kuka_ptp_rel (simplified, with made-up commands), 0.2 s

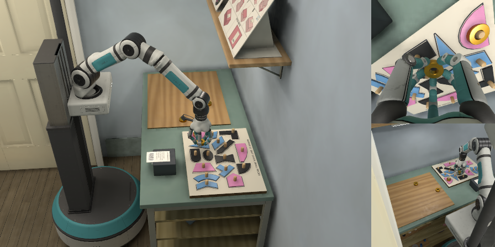R joints 25 48 82 0 50 -29, 629 -259 81, 0 0 -100, 100 7 0, 37, tips 0 -25 147, 26 -8 146, 16 23 147, -16 22 146, -24 -7 147. Torso joints 673. Base. Camera 425 -1784 1353, 7 80 -60, 100 -9 -1

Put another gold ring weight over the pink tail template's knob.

GRIP(22.2)
SET_base({forward 0.0, left -54.4, turn_left 0.00})
